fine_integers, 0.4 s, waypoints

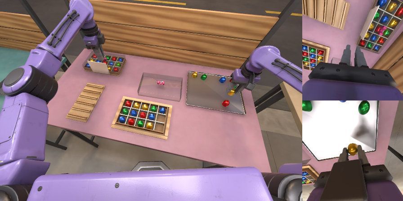R 489 -437 946, 0 -1 -100, -25 -97 1, 32. L 672 242 1032, 0 0 -100, 100 -8 0, 17. Base. Head -2 58. Camera 119 -2 1461, 53 -2 -85, -3 -100 0
48925,-43681,94553,31077,-3967,55,3153,67224,24236,103232,-23043,-21323,-18,1702,0,0,0,-346,10109

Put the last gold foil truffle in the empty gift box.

44251,-27930,94680,31140,-3948,-49,2562,67240,24225,103233,-23046,-21325,-26,1702,3,-1,2,-345,10102
